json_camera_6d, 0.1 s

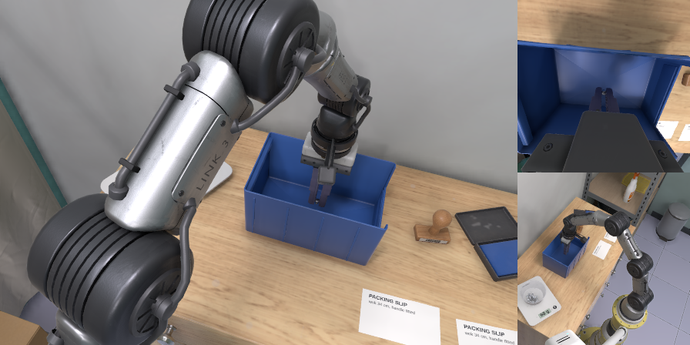R 108 47 733, -4 66 75, 95 26 -18, 7. Camera 643, 4 -66 -75
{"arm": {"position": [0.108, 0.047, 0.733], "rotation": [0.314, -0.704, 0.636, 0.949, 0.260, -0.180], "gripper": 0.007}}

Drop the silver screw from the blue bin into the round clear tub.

{"arm": {"position": [0.108, 0.045, 0.732], "rotation": [0.314, -0.705, 0.636, 0.949, 0.261, -0.180], "gripper": 0.000}}
